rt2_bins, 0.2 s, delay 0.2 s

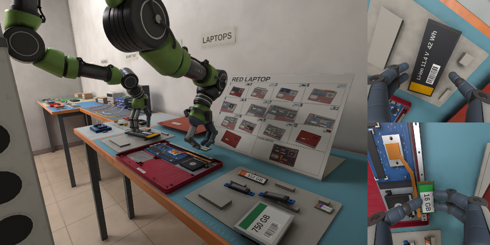R 395 -133 835, 3 -1 -100, 100 1 3, 18, tips 0 -19 129, 12 15 131, -12 15 131. L 372 239 852, -2 -1 -100, 91 42 -3, 79, tips 0 49 146, 12 -47 147, -12 -48 147. Base. Camera -71 -600 1089, 62 75 -24, 76 -65 -5

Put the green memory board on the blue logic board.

0 111 162 127 128 128 128 250 128 128 128 128 128 128 128 128 128 128 128 125 128 129 116 94 128 128 128 128 128 128 128 128 128 128 128 128
